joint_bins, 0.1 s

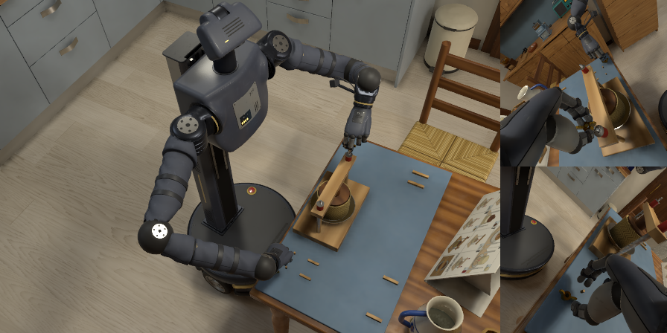R joints 82 70 -110 100 124 -56 -91, 407 -296 830, 0 0 -100, -20 98 0, 32, tips 15 23 124, 24 70 125, 6 71 125, -10 40 66, -21 39 59. L joints 50 39 -32 120 84 -92 -13, 435 118 1033, 0 0 -100, -25 97 0, 9, tips 15 -33 124, 24 -57 125, 6 -57 125, -10 -43 56, -22 -41 51. Torso joints 694. Base. Camera 842 -858 2295, -40 46 -79, 81 57 -8

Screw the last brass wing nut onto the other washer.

125 128 128 127 128 130 125 87 128 128 128 128 128 128 128 128 128 128 128 128 128 128 128 128 128 128 128 128 128 128 0 128 128 128 128 128 128 128 128 128 128 128 128 128 128 128 128 128 128 128
